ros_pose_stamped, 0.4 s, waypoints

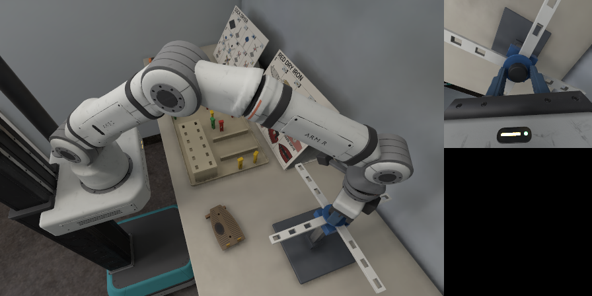R 628 -373 247, -1 1 -100, 85 52 0, 42. Base. Camera 305 -519 811, 16 60 -78, 95 -31 -4
pose: {position: {x: 0.6281, y: -0.3730, z: 0.2473}, orientation: {x: -0.490, y: -0.872, z: -0.001, w: 0.006}}
gripper: {position: 0.0422}
base: {forward: 0.0000, left: 0.0000, turn_left: 0.000}

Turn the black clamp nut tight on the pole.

pose: {position: {x: 0.6281, y: -0.3724, z: 0.2470}, orientation: {x: -0.393, y: -0.920, z: -0.001, w: 0.004}}
gripper: {position: 0.0000}
base: {forward: -0.0001, left: 0.0000, turn_left: 0.000}
